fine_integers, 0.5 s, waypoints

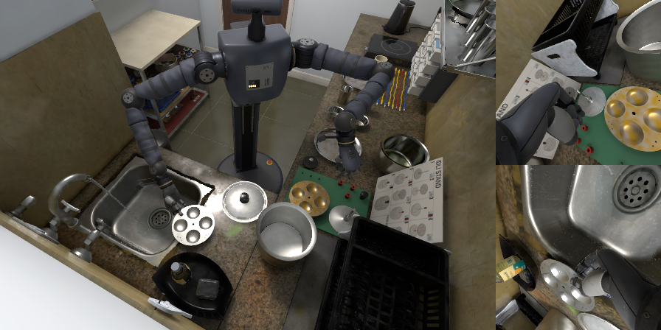R 500 -452 32, 86 51 -5, 11 -27 -96, 0, tips 18 43 123, 22 55 126, 4 51 124, -12 46 120, -28 50 109. L 585 206 205, 0 0 -100, -100 -9 0, 0, tips 21 -44 80, 18 -48 125, 6 -44 75, -10 -40 66, -22 -39 60. Base. Camera 1012 -303 1028, -56 16 -81, 26 96 1
50028,-45210,3218,-16017,6179,-10114,0,1819,4290,12337,2176,5512,12604,398,5077,12381,-1191,4578,12021,-2765,4957,10939,58458,20607,20523,23217,-21129,14,0,2137,-4391,8033,1755,-4774,12455,603,-4352,7453,-1012,-3997,6633,-2246,-3891,5984,0,0,0

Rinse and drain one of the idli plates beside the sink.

50073,-45180,1791,-17265,6559,-9688,0,2109,8299,9637,1859,2877,11278,454,4458,12065,-1058,4151,11801,-2757,4954,10939,58513,20630,20483,23141,-21243,115,0,2134,-4402,8038,1722,-4847,12440,584,-4402,7395,-1012,-3998,6624,-2209,-3892,6016,-14,-1,-1
